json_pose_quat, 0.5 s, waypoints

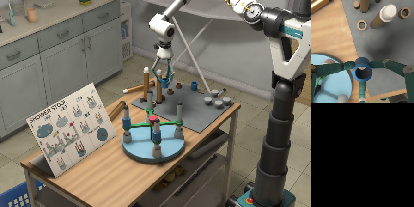R 285 -553 220, 0 0 -100, -82 58 0, 32, tips 0 -23 198, 19 12 199, -19 11 199. Base. Camera 1709 920 1383, -57 -62 -54, -74 68 0
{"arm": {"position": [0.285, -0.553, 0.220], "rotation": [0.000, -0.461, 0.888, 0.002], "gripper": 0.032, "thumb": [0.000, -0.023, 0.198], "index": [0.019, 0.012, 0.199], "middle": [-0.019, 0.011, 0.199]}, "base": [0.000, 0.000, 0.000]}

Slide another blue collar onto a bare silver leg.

{"arm": {"position": [0.395, -0.523, 0.289], "rotation": [0.001, -0.461, 0.887, 0.002], "gripper": 0.017, "thumb": [0.000, -0.003, 0.192], "index": [-0.008, -0.005, 0.187], "middle": [0.010, -0.005, 0.187]}}
